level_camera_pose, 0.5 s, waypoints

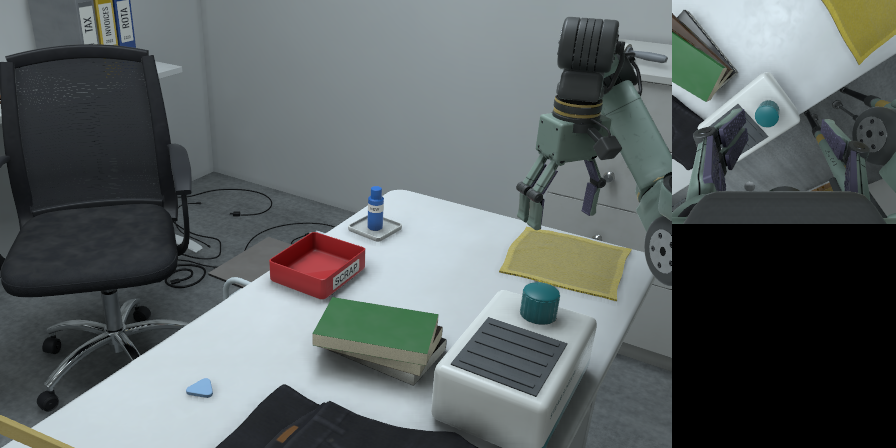R 334 442 930, 0 100 0, 94 0 35, 93. Base. Camera 694, 0 45 90, 100 -1 0
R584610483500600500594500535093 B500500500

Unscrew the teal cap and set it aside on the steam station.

R582616479500600500579500438070
